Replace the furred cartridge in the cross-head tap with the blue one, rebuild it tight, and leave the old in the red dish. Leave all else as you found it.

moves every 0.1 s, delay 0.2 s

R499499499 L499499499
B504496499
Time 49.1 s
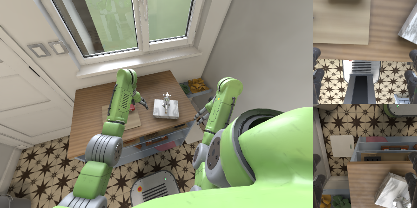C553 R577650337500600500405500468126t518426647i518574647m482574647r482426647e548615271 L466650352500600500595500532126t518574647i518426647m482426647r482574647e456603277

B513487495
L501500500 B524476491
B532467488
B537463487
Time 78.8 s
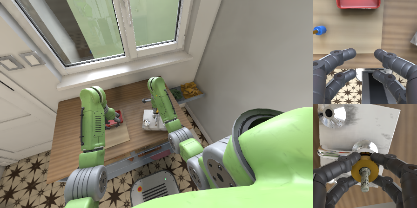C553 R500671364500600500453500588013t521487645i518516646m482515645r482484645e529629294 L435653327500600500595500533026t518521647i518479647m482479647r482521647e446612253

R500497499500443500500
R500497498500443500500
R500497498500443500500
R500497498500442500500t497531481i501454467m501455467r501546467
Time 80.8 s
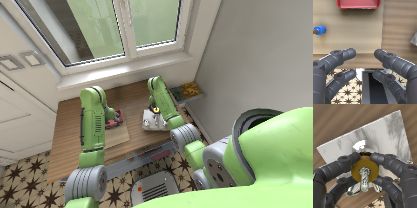C553 R500671364500600500598500481013t520487645i518516646m482516645r482484645e530614292 L435653327500600500595500533026t518521647i518479647m482479647r482521647e446612253

R500497498501442500500t497531482i502454466m502455467r502545467
R500497498500442500500i502454466m503455467r503545467
R500496498500455500500t498517492i502473487m502474487r502526487
R500496499500477500500t500500499i500499500m500499500r500501500
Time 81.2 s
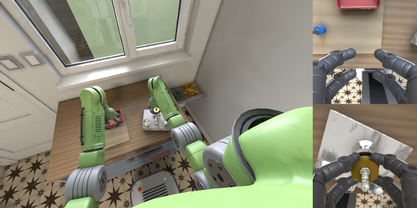C553 R500671363500600500580500560014t520486645i518516646m482516645r482484645e530611292 L435653327500600500595500533026t518521647i518479647m482479647r482521647e446612253

Rt500499500i500501500m500501500r500499500
Rt500499500i500501500m500501500r500499500
Rt500499499i500501499m500501499r500500499
Rt500498499i500501499m500501499r500499499
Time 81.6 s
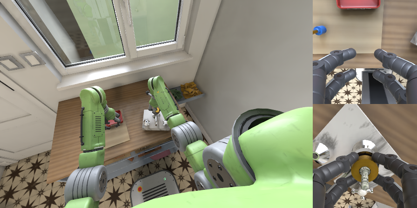C553 R500670364500600500566500575020t520483646i518519647m482519647r482481646e530610292 L435653327500600500595500533026t518521647i518479647m482479647r482521647e446612253

Rt499494500i500505500m500505500r500495500
R500499498500504500500t498492501i500506500m500505500r500494500
R500499498500523500500t498494501m500506500r500494500
R501500498500544500500i500502500m500502500r500498500
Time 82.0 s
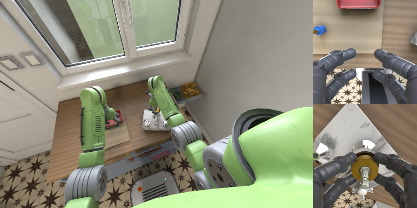C553 R500670364500600500568500574029t519478646i518523646m482523646r482477646e530610292 L435653327500600500595500533026t518521647i518479647m482479647r482521647e446612253

R501500499500555500500
R500500499500558500500
R500499500500558500500
R500499499500558500500
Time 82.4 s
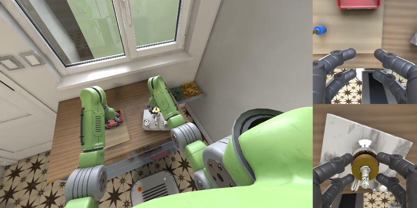C553 R500670364500600500600500501034t518475646i518525646m482525646r482475646e530613292 L435653327500600500595500533026t518521647i518479647m482479647r482521647e446612253

R500499499500558500500
R500500499500558500500
R500500499500558500500
R501500499500557500500
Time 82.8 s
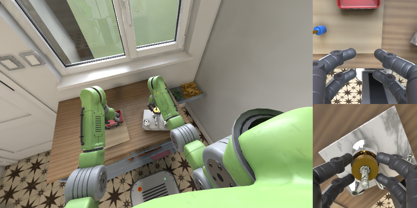C553 R500670364500600500575500434034t518475646i518525646m482525646r482475646e529617293 L435653327500600500595500533026t518521647i518479647m482479647r482521647e446612253

R500499499500558500500
R500499499500558500500
R500499499500557500500
R500499499500557500500
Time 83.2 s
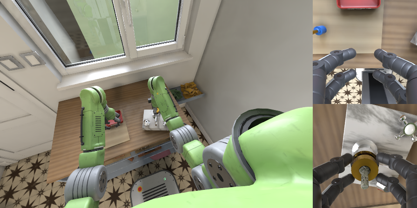C553 R500670364500600500501500400034t518475646i518525646m482525646r482475646e529621293 L435653327500600500595500533026t518521647i518479647m482479647r482521647e446612253

R500499499500558500500
R500500499500558500500
R501499499500557500500
R501499499500558500500
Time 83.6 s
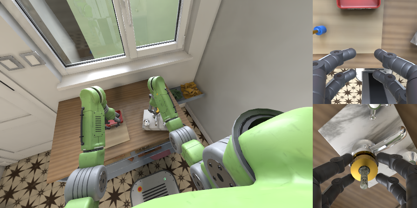C553 R500670364500600500427500432034t518475646i518525646m482525646r482475646e529624294 L435653327500600500595500533026t518521647i518479647m482479647r482521647e446612253

R500499499500558500500
R500500499500557500500
R500500499500557500500
R500500499500558501500
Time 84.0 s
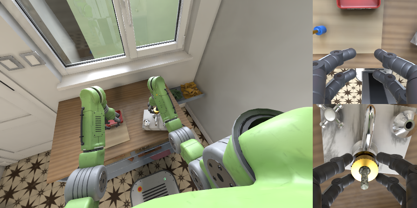C553 R500670364500600500400500508034t518475646i518525646m482525646r482475646e529628295 L435653327500600500595500533026t518521647i518479647m482479647r482521647e446612253

R500499499500558501500
R501499499500558500500
R501499499500558500500
R500500499500558500500t500502500i500498500m500498500r500502500
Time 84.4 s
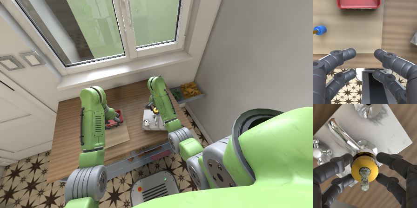C553 R500670364500600500439500579034t518475646i518525646m482525646r482475646e528631295 L435653327500600500595500533026t518521647i518479647m482479647r482521647e446612253

R500499499500557500500t500504500i500496500m500496500r500504500
R500499499500553500500
R500499499500535501500t500504500i500496500m500496500r500504500
R500499499t500504500i500496500m500496500r500504500
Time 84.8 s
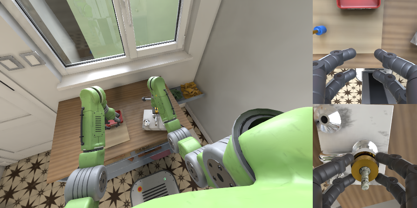C553 R500670364500600500522500597027t518479646i518521646m482522646r482479646e528633296 L435653327500600500595500533026t518521647i518479647m482479647r482521647e446612253

R501499498500502500500t500504500i500496500
Rt500499500i500496500m500501500r500499500
R500500499t500506498i500491497m500491497r500509497
Rt500519492i500472487m500472488r500527488
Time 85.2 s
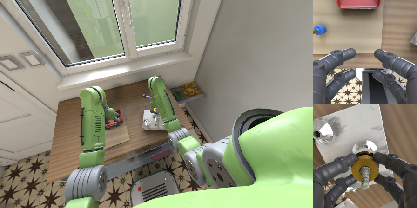C553 R500670364500600500528500596023t518481646i518519647m482521647r482480646e528633296 L435653327500600500595500533026t518521647i518479647m482479647r482521647e446612253

Rt500527487i500464479m500463480r500536480
R500499499500496500500t500524488i500465480m500465481r500535481
R500498499500477500500i500466481
R500498498500456500500t499521489m500467482
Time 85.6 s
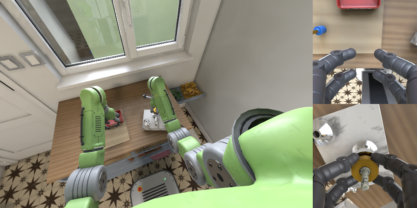C553 R500671364500600500526500597015t519485645i518516645m482516645r482483645e528633296 L435653327500600500595500533026t518521647i518479647m482479647r482521647e446612253

R500498498500444500500t498523488i500464479m500465480r500536479
R500498499500442500500t498526486i500460475m500461476r500540476
R500498499500442500500t498528483i500457471m500458472r500543471
R500497499500442500500t498530482i500456469m500456470r500545469
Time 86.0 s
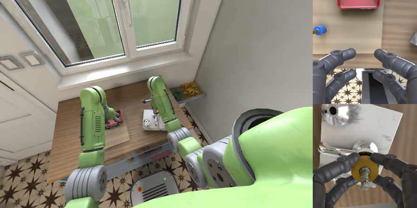C553 R500670364500600500456500590014t520486645i518516645m482516645r482483645e528632295 L435653327500600500595500533026t518521647i518479647m482479647r482521647e446612253

R500497499500442501500
R500497499500443501500
R500497499501443500500
R500497499501442500500
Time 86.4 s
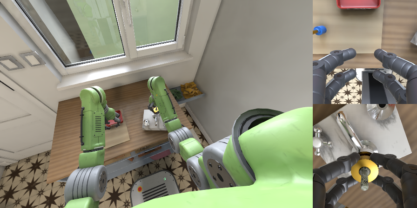C553 R500670364500600500402500518013t520486645i518515645m482516645r482483645e529629295 L435653327500600500595500533026t518521647i518479647m482479647r482521647e446612253

R500497499500442500500
R500497499500442500500
R500497499500442500500
R500497499501442500500
